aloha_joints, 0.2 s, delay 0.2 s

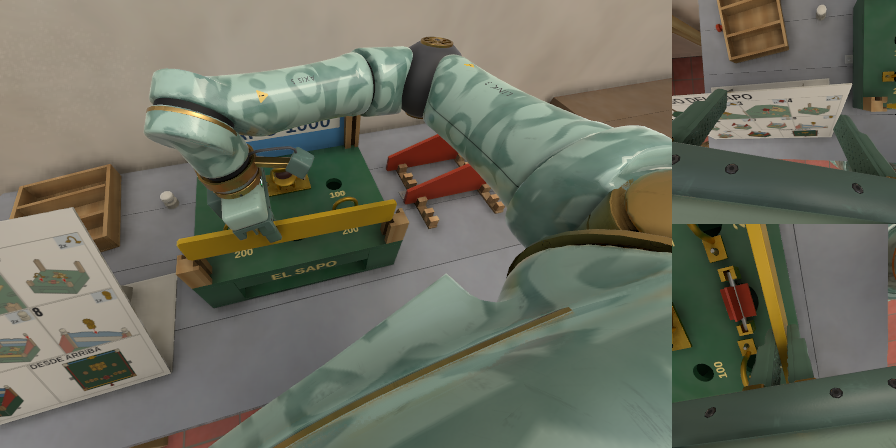R joints 86 25 -83 114 -141 133 149, 365 -97 208, -6 -16 -99, -94 33 0, 8. L joints 106 46 -67 108 133 -132 -109, 484 221 432, 44 -2 -90, -54 -80 -25, 110. Torso joints 405. Base. Head -34 54. Camera 104 -41 569, 48 -33 -81, -57 -82 0
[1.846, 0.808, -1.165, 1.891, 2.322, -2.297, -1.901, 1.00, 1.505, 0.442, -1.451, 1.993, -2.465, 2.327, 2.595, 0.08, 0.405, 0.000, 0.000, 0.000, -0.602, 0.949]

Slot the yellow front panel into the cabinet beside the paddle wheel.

[1.846, 0.808, -1.166, 1.891, 2.322, -2.297, -1.900, 1.00, 1.481, 0.451, -1.461, 1.997, -2.480, 2.308, 2.602, 0.00, 0.405, 0.000, 0.000, 0.000, -0.601, 0.949]
